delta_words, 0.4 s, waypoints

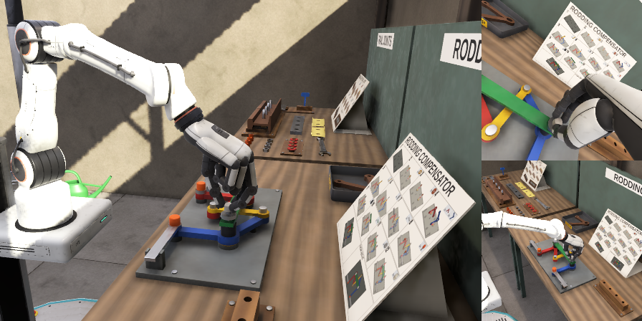R -22 365 823, 0 100 0, 98 0 -19, 10, tips 21 50 176, 34 80 178, 9 82 178, -15 60 80, -31 59 72. Base. Camera 1341, 1 31 95, 100 -2 0

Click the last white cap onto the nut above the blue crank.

R right 1 down 2 tipaway 0 close 10t503527490i497487495m499487494r500500501l501500501 B500500500
